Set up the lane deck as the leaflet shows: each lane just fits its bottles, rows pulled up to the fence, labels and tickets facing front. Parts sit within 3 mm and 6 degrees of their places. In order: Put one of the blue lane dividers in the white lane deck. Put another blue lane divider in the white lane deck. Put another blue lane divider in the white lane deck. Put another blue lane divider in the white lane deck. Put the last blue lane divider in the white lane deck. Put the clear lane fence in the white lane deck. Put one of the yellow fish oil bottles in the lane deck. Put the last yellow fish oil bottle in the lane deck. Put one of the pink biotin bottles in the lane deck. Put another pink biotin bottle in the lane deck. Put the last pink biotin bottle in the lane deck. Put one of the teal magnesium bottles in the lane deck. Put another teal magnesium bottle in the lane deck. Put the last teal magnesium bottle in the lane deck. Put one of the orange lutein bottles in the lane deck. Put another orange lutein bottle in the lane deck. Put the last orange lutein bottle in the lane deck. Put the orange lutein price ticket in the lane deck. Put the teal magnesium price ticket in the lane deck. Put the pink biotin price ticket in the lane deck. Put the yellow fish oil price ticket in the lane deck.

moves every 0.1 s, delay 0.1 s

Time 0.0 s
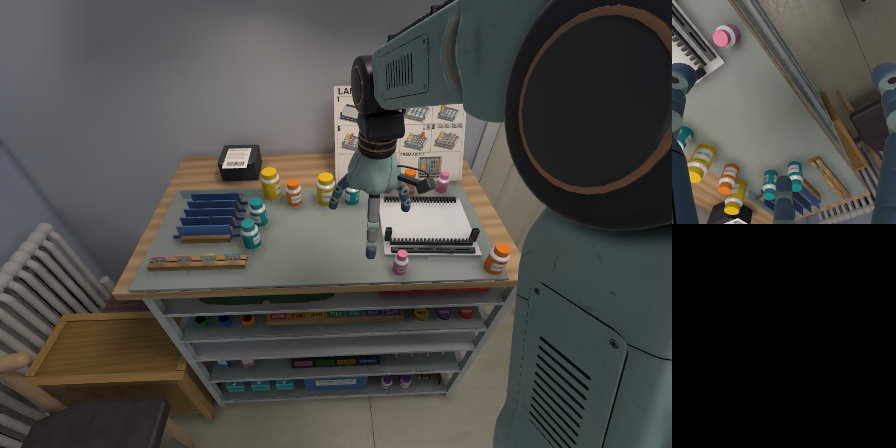C544 R515609366500600500411500455142t500418647i571541647m429541647e534516286 E473544

hold
B503500495
B511500484
B521500469
B531500453
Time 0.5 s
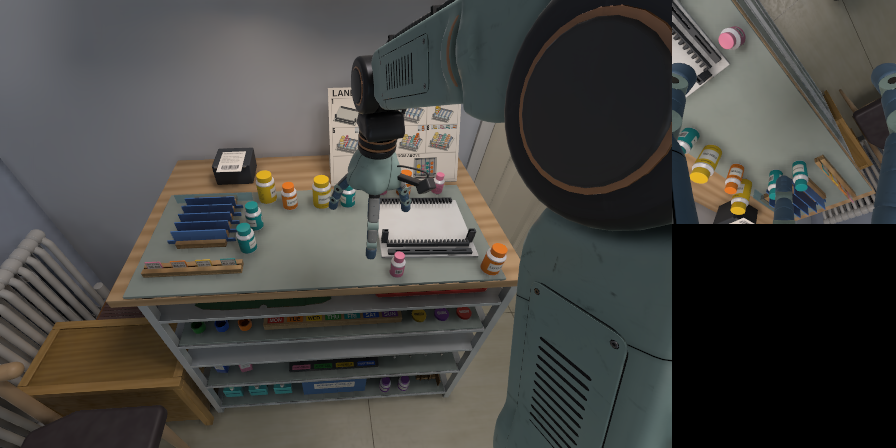C544 R515609366500600501411500455142t500418647i571541647m429541647e534516286 E473544

B538499441
B543499434
B545499431
B546499430
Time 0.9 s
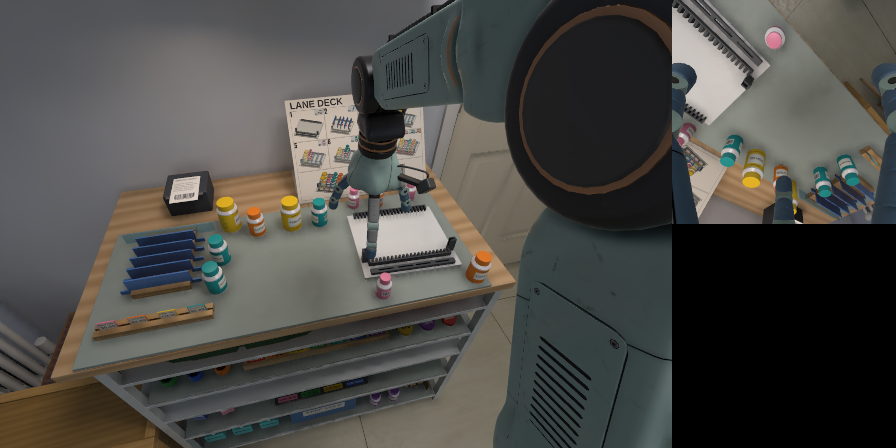C544 R515609366500600500411500455142t500418647i571541647m429541647e535516284 E473544

B542499436
B537499444
B529499455
B520499468
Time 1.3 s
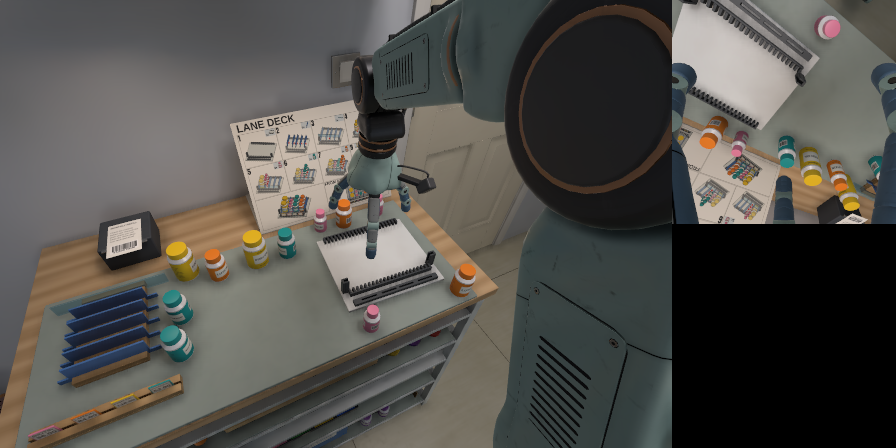C544 R515609366500600500411500455142t500418647i571541647m429541647e535516284 E473544

B510500484
hold
hold
hold
